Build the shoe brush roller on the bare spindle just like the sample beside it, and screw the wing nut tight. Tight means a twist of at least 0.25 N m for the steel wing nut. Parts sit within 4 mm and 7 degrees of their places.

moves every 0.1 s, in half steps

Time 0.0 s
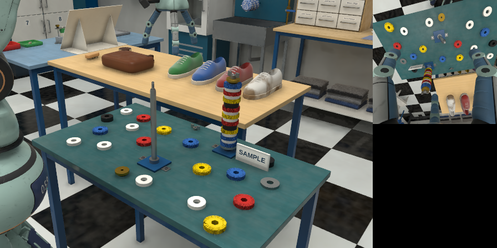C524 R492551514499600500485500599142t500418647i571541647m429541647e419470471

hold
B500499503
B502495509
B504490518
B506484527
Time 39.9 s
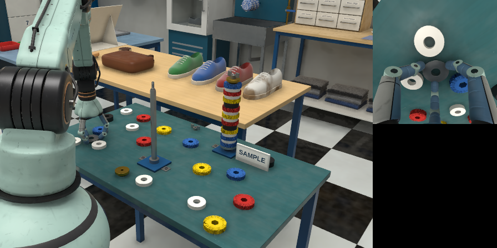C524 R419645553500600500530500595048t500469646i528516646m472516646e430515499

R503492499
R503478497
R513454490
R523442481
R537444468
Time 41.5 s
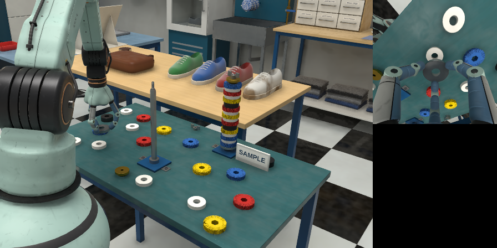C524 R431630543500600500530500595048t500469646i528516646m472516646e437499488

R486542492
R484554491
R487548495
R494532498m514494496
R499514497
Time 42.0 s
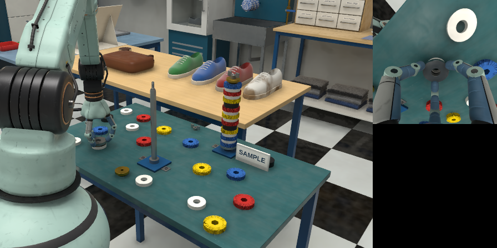C524 R428642541500600500530500595048t500469646i528516646m472516646e435506493

hold
R500500500
hold
Rt500492500i506503500m495503500
Ri508504501m492504501
Rt500491500i508505501m492505501
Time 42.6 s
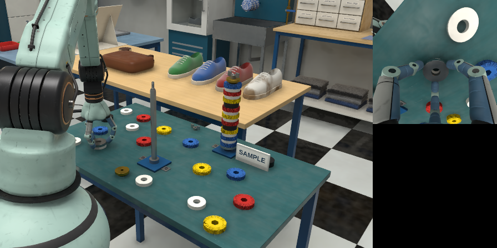C524 R428642541500600500530500595057t500464646i532518646m469518646e435506493

Rt500492500i508505501m492504501
Rt500496501i508505501m492504501
Ri508505500m492504500
Ri508505500m492505500
Ri508505500m492505500
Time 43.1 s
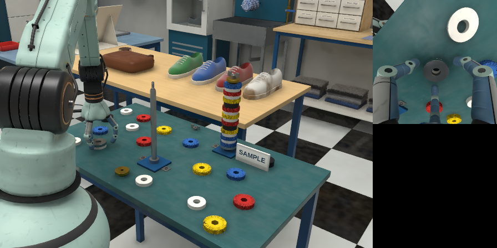C524 R428642541500600500530500595078t500457647i543525648m458524647e435506493

Ri507504500m492505500
Ri506503500m492505500
Ri505503500m492505499
Rm492504499
Ri503502500m494503499
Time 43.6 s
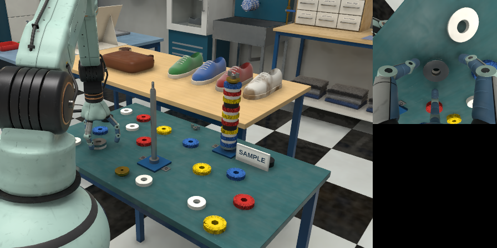C524 R428642541500600500530500595096t500457647i553531648m445532647e435506493

R500498500i505503501m495502500
R501488503504498502500i505503501
R505472504506496502500i505503500
R511450511513492505500i506504500
R517434518518486509500i506504500
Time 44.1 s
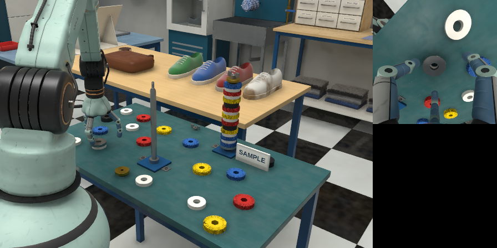C524 R429636542498600505527496596106t500457647i561535648m440534647e437501490

R519430521523480514500i506503499
R519438521523478514500i507504499
R516448519524480516500i506503499
R511460515523482518500i504502499
R506478507524486516500
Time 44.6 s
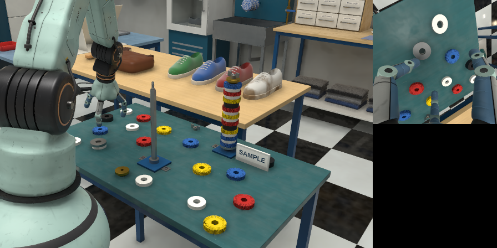C524 R432620548481595524511478597113t500457647i571541647m440534647e444491480

R501494498523490518500
R493510491521496517500
R485522485520502515500
R480528481516506513500
R476534475516508513500
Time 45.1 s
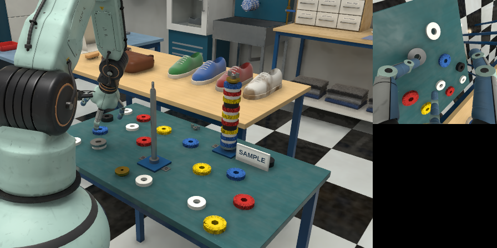C524 R429623546468585541514462591113t500457647i571541647m440534647e448492480

R469546470518508514500
R466552467519508512500
R471546471516506509500
R479532478511504505500
R486522486
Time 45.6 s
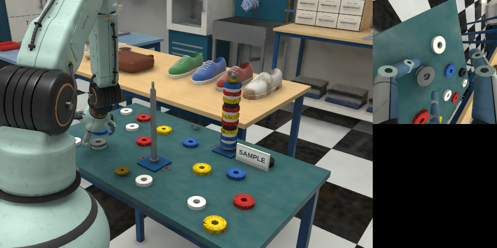C524 R421634539464575555524451584114t500457647i571541647m440534647e448501488

R491512490501500503500
R495506496501500503500
R497504497
R498502499
hold
